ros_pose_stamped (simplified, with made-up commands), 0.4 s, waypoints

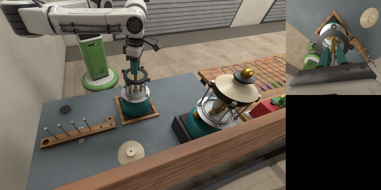R 700 -10 273, 0 -1 -100, 68 -73 0, 24. Base. Camera 1107 -257 637, -54 39 -75, 55 83 4
pose: {position: {x: 0.6996, y: -0.0099, z: 0.2726}, orientation: {x: 0.930, y: 0.368, z: -0.003, w: 0.002}}
gripper: {position: 0.0236}
base: {forward: 0.0000, left: 0.0000, turn_left: 0.000}

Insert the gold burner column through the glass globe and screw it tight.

pose: {position: {x: 0.6997, y: -0.0100, z: 0.2728}, orientation: {x: 0.665, y: 0.747, z: -0.001, w: 0.002}}
base: {forward: 0.0005, left: -0.0002, turn_left: 0.000}
